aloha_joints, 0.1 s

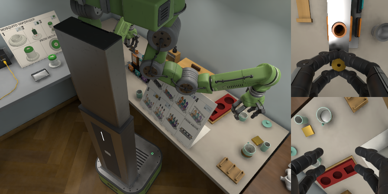R joints 69 -14 68 61 114 155 -86, 228 -578 237, 0 0 -100, -65 76 0, 56, tips 18 -36 146, 18 36 147, -18 36 147, -18 -36 146. L joints 11 -4 25 93 116 152 90, 451 269 154, 0 0 -100, -96 27 0, 0, tips 19 3 145, 18 -7 145, -18 -6 146, -18 5 146. Torso joints 835. Base. Camera -529 -537 1039, 54 38 -75, 57 -82 -1
[0.192, -0.070, 0.443, 1.630, 2.029, 2.657, 1.566, 0.00, 0.019, 0.003, 0.145, 0.018, -0.007, 0.145, -0.018, -0.006, 0.146, -0.018, 0.005, 0.146, 1.205, -0.244, 1.193, 1.067, 1.987, 2.711, -1.500, 0.44, 0.018, -0.036, 0.146, 0.018, 0.036, 0.147, -0.018, 0.036, 0.147, -0.018, -0.036, 0.146, 0.835, 0.000, 0.000, 0.000]

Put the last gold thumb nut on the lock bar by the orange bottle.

[0.195, -0.076, 0.453, 1.617, 2.039, 2.652, 1.500, 0.00, 0.019, -0.008, 0.139, 0.018, 0.010, 0.137, -0.018, 0.013, 0.136, -0.018, -0.014, 0.136, 1.205, -0.243, 1.193, 1.066, 1.986, 2.712, -1.500, 0.45, 0.018, -0.036, 0.146, 0.018, 0.036, 0.147, -0.018, 0.036, 0.147, -0.018, -0.037, 0.146, 0.835, 0.000, 0.000, 0.000]
